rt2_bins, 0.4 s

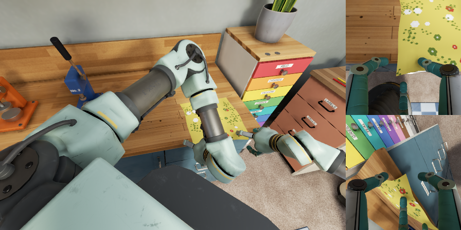R 551 -25 826, 45 45 -77, -88 35 -32, 73, tips 0 -45 147, 38 22 147, -38 22 147. L 393 135 825, 45 45 -77, 88 -34 32, 73, tips 0 44 146, 39 -23 146, -38 -22 146. Camera 79 54 1375, 55 36 -76, 55 -83 1

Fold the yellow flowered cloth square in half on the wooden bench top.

0 129 127 127 128 128 128 123 128 128 128 128 128 128 128 128 128 128 128 128 128 128 128 123 128 128 128 128 128 128 128 128 128
